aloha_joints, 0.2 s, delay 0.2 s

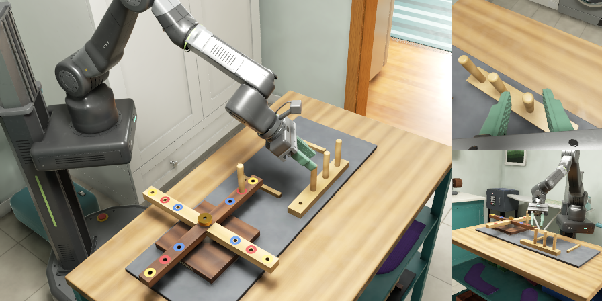R joints 34 51 63 36 32 127, 675 -397 135, 68 -8 -73, -11 -99 0, 38. Torso joints 482. Camera 485 -1423 1013, -1 78 -63, 100 -4 -8
[0.598, 0.884, 1.097, 0.636, 0.562, 2.212, 0.35, 0.482]

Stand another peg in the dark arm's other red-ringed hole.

[0.594, 0.946, 1.076, 0.677, 0.526, 2.166, 0.35, 0.482]
